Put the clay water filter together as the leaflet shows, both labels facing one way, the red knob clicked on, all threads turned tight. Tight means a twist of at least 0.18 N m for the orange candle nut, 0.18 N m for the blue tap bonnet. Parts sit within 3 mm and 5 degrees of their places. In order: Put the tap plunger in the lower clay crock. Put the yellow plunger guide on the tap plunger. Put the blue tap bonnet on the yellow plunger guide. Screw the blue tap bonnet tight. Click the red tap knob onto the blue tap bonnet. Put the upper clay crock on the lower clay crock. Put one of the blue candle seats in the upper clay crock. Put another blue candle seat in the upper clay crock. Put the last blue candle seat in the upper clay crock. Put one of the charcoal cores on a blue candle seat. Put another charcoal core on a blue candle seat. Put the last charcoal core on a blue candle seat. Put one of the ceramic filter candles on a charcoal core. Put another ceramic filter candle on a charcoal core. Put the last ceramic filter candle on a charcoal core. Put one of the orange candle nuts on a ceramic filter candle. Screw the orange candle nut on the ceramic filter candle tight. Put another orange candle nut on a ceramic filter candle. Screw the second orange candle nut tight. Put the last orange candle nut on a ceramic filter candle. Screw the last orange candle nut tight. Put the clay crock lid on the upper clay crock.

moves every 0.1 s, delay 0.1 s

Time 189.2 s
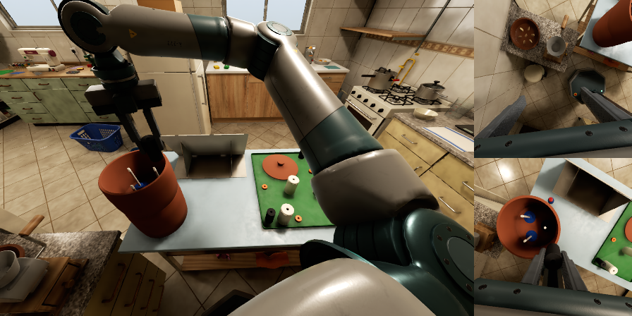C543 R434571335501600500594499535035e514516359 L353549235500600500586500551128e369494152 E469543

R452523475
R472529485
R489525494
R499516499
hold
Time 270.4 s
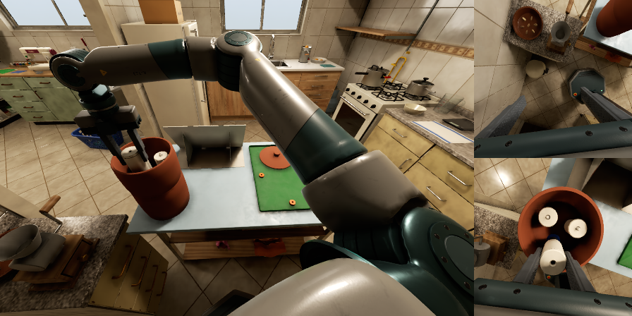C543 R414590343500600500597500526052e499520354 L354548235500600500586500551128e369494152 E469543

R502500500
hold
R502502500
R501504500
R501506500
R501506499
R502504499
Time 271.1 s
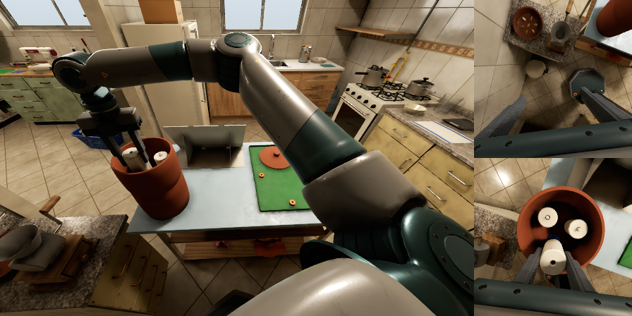C543 R414592344500600500597500526052e499521354 L354548235500600500586500551128e369494152 E469543

hold
hold
hold
R502508500
R502518500
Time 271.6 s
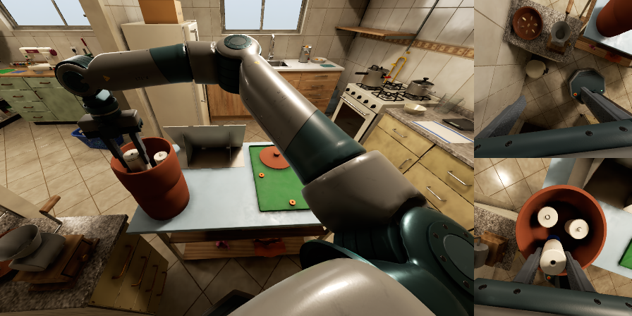C543 R414593344500600500597500526052e499522354 L354548235500600500586500551128e369494152 E469543

R502530500
R502535500
R502532499
R502525499
R501517499
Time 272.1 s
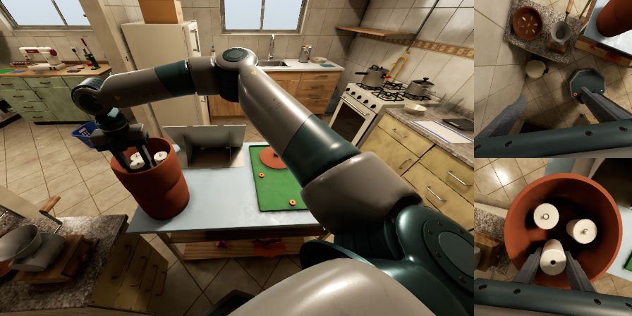C543 R414605344500600500597500526052e498528356 L354548235500600500586500551128e369494152 E469543

R502513499
R502511499
R502510500
R501506500
R501503500
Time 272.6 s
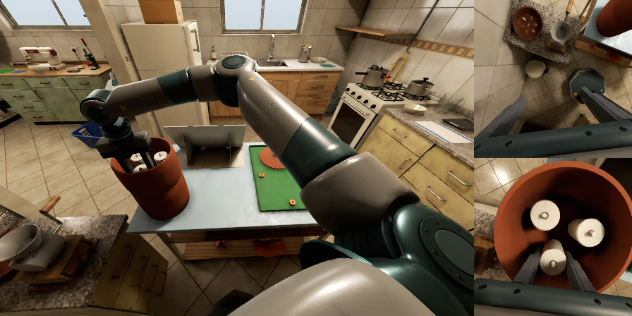C543 R414611344500600500597500526052e498532356 L354548235500600500586500551128e369494152 E469543

hold
hold
R502499500500500500510
R502499500500500500506
hold
hold
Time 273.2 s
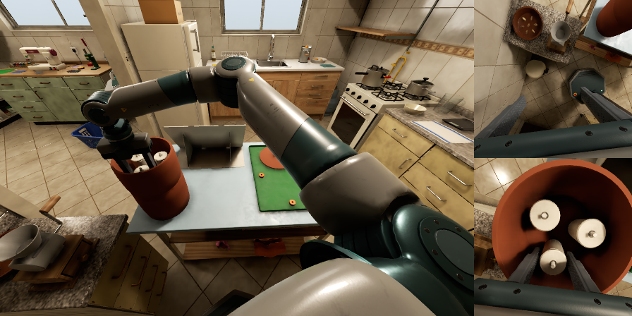C543 R414612344500600500597500526061e498532357 L354548235500600500586500551128e369494152 E469543

R502492499
R502481499
R501462499
R501444499
R509433503500498500500
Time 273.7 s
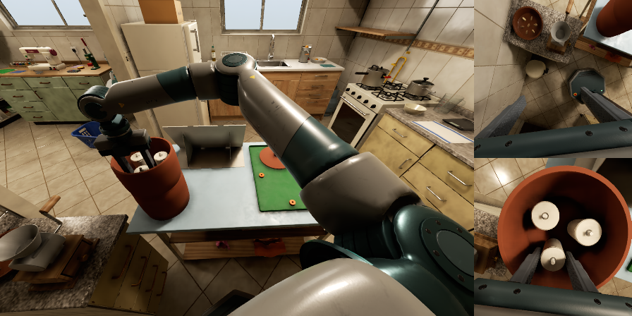C543 R414607344500600500597500526058e498530356 L354548235500600500586500551128e369494152 E469543

R523433509500496500500
R543448518500493500500e541471509
R562471526500491500500
R575491531500490500500
R580503534499489500500
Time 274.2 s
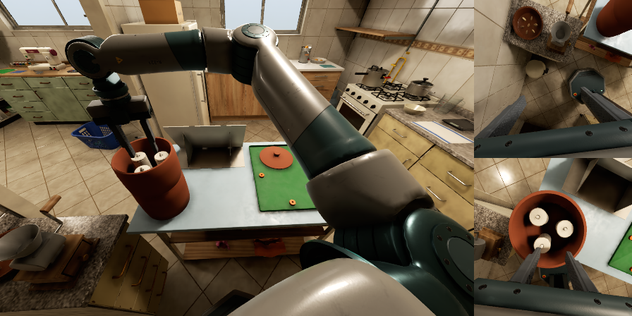C543 R425584349500600500595500532058e510517358 L354548235500600500586500551128e369494152 E469543

R580511534499487500500
R579519532500486499500
R576528530500485499500
R572537529500485499500
R569545528500484499500e564532506
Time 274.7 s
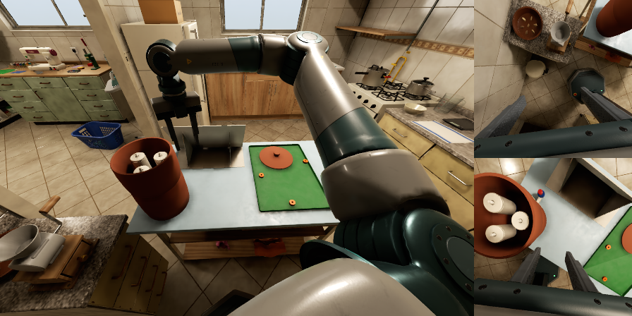C543 R456589362499600500587500549058e542522366 L353548235500600500586500551128e368494152 E469543

R566551528500484499500e561532502
R564553527500484500500e558531498
R563554526500484500500
R562555525500484500500
R562555525500484500500
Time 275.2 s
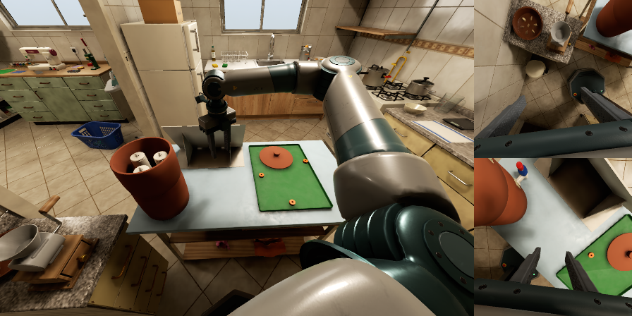C543 R483609374500600500574500568058e568535367 L353548235500600500586500551128e368494152 E469543

R562555526500485500500
R562555526500485500500
R562555526501486500500e543525484
R562555525501487500500e539522484
R560555524501489500500e533521484
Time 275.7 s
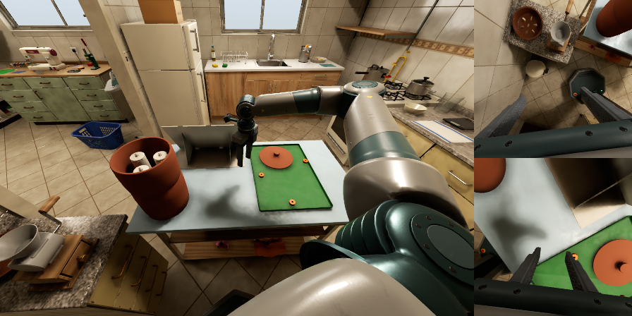C543 R508632385500600499557501582058e589548361 L353548235500600500586500551128e368494152 E469543

R557554523501490500500e527519486
R547550519501492500500
R532543513501494500500
R518531507
R507518503
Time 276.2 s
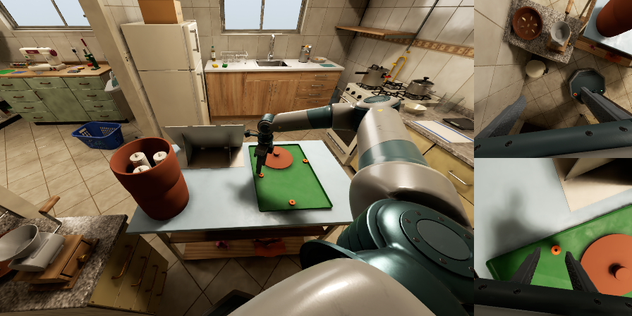C543 R530655394499600499545501589058e600556356 L353548235500600500586500551128e368494152 E469543

hold
R500501499500499500500
hold
hold
hold
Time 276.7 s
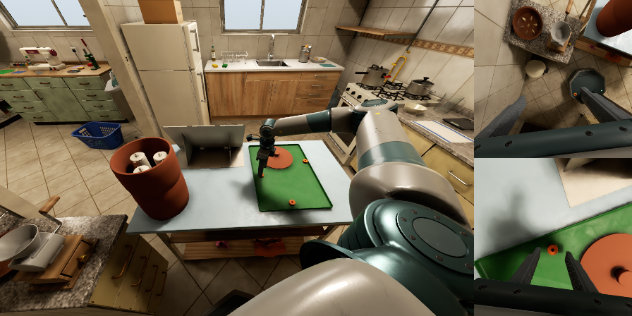C543 R532659395500600500543500590058e600558356 L353548235500600500586500551128e368494152 E469543

hold
hold
hold
R499499498
hold
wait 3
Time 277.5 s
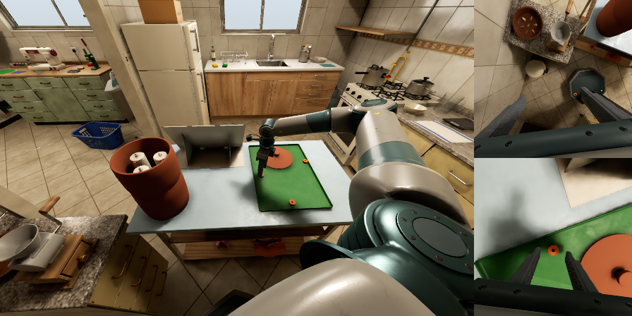C543 R531659394500600500543500590058e600558356 L353548235500600500586500551128e368494152 E469543

R501508499500500500482
R501516499
R501521499
R501519500
R501516500
R501512500
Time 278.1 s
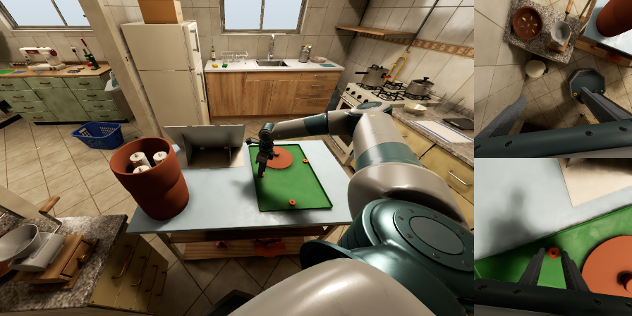C543 R531665394500600499543501590040e598561357 L353548235500600500586500551128e368494152 E469543

R501508499
hold
hold
hold
hold
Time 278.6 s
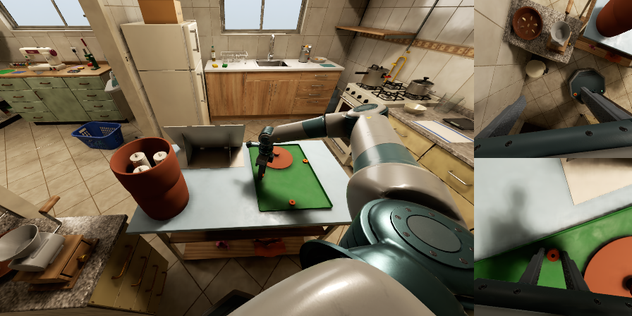C543 R532669394500600500543500590040e598562357 L353548235500600500586500551128e368494152 E469543

R500499499500500500460
hold
hold
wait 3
R500494499501499500500
R499485499501497500500
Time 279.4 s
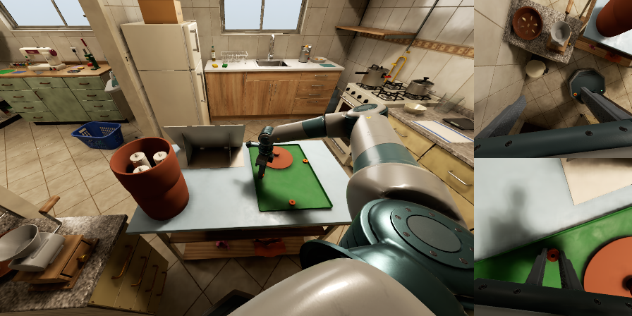C543 R531669394500600499543501590026e597562357 L353548235500600500586500551128e368494152 E469543

R493471498500492500500
R483457495500485500500
R469448491500478500500e488478508
R454443487500471500500
R444443484500465499500
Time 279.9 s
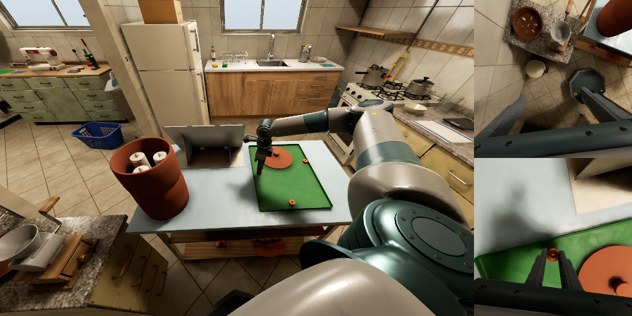C543 R527657393499600500530500596026e598558357 L353548235500600500586500551128e368494152 E469543

R441444483499462499500
R442447484499460499500
R445449485499460500500
R448452485500459500500
R450454485500459500500e459476511
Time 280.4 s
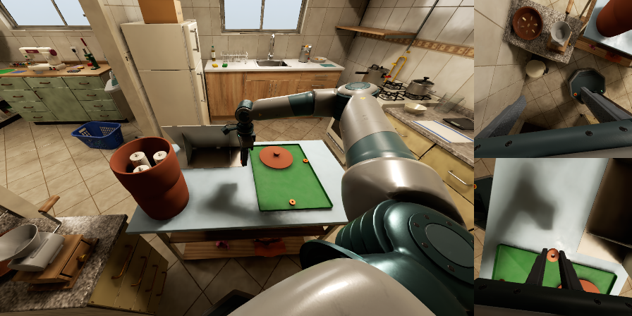C543 R503634387500600500477500597026e583548364 L353548235500600500586500551128e368494152 E469543

R452455486500459500500
R452456487500460500500
R453457487500460500500
R454458487500460500500
R454458487500460500500
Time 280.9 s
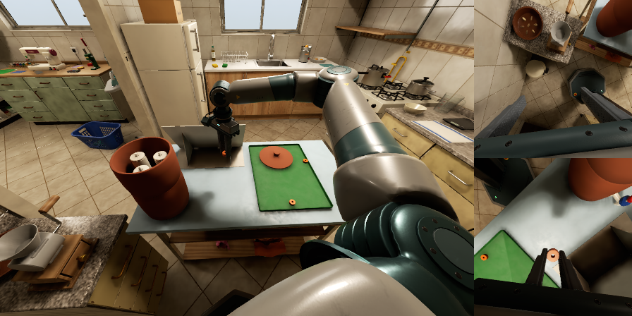C543 R483616382500600500427500568026e566539368 L353548235500600500586500551128e368494152 E469543

R455458487500459500500
R454458487500459501500
R453458487500459501500e453480498
R451460487500460500500e449481496
R449462486500460500500e445480493
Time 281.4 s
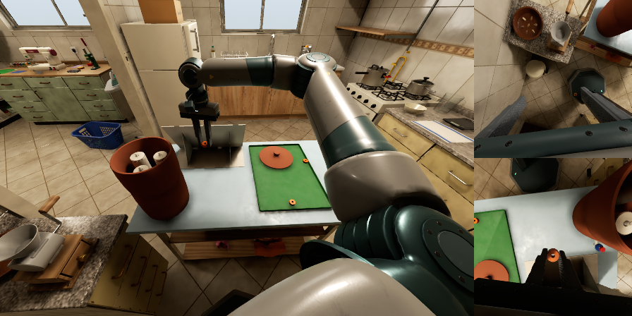C543 R463599377500600500401500516026e548531368 L353548235500600500586500551128e369494152 E469543

R445467484500460500500
R440471483500459500500
R435477482500459501500
R430483481500459501500
R425489480501460501500
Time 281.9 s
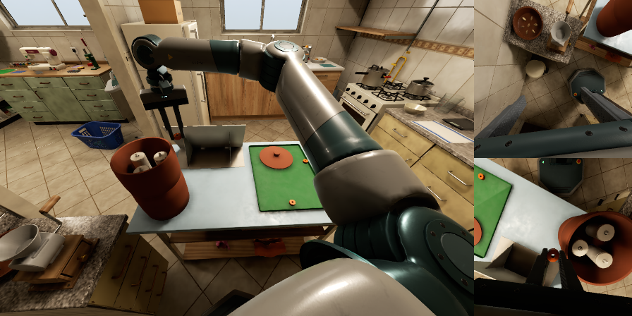C543 R439585371501600499409500458026e523525364 L353548235500600500586500551128e369494152 E469543

R420492479501462501500
R425504479501465501500
R437522482501470501500
R457535488501478501500
R478538495
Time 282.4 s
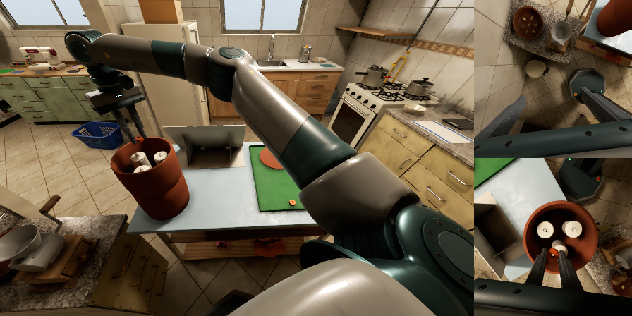C543 R408585363501600499443500418026e492528352 L354548235500600500586500551128e369494152 E469543

R493530499501495501500
R501518500
hold
hold
hold
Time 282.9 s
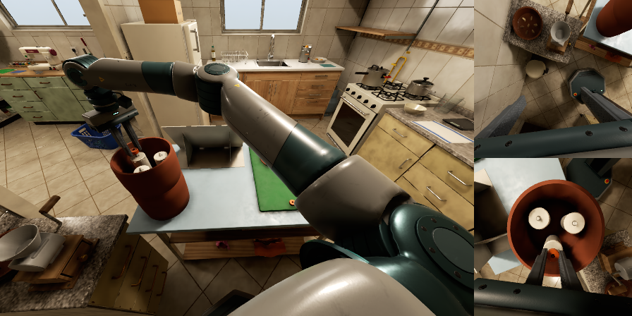C543 R402596361500600500452500412026e486534350 L354548235500600500586500551128e369494152 E469543

R501499499
hold
R502500500
R502502500
R502504499
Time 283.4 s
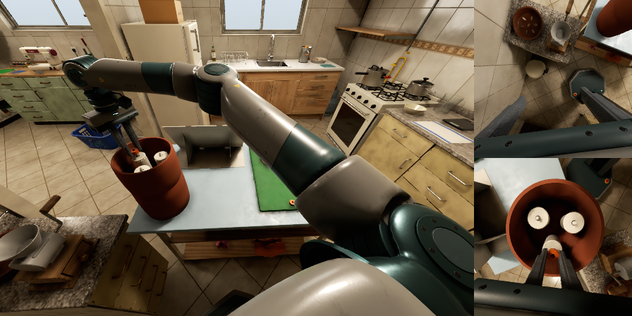C543 R402596362500600500452500412026e487535350 L354548235500600500586500551128e369494152 E469543

R502505499
R502506499
R502507500
R502508500
hold
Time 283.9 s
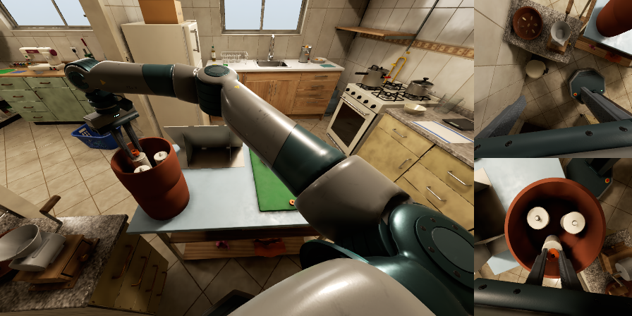C543 R402598362500600500452500412026e486535351 L354548235500600500586500551128e369494152 E469543

R502509500
R501500500500500500500
R502500500
hold
hold
